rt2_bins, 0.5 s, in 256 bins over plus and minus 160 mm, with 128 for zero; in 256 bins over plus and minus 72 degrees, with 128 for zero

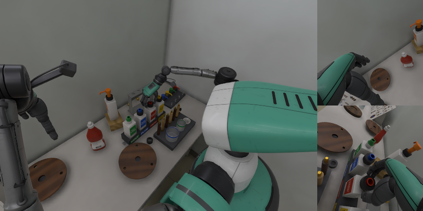R 543 -131 188, -1 0 -100, 27 96 0, 46, tips 15 16 124, 24 77 125, 6 78 125, -10 40 66, -21 39 60. L 482 352 472, 0 -1 -100, -100 0 0, 96, tips 15 12 123, 21 -106 124, 4 -106 125, -13 -107 122, -28 -104 102. Base. Camera 97 348 800, 45 -57 -69, -74 -67 7

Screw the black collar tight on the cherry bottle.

0 128 128 128 128 128 128 161 128 133 128 128 124 128 128 124 128 128 128 128 128 128 128 128 128 128 128 128 128 0 128 128 128 128 128 128 128 128 128 128 128 128 128 128 128 128 128 128
